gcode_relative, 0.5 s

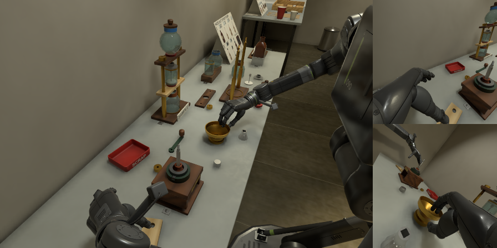R 351 -299 57, 42 42 -81, 57 57 59, 28, tips 15 25 124, 24 68 125, 6 68 125, -10 41 66, -22 39 59. L 517 252 163, -5 -56 -83, -92 34 -17, 96, tips 15 12 123, 21 -106 124, 4 -106 125, -13 -107 122, -28 -104 102. Base. Camera 311 547 650, 20 -79 -58, -96 -26 2

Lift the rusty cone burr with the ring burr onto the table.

T1 G91 G1 X-7.6 Y-7.4 Z34.0 A0.0 B0.0 C0.0 S28.2
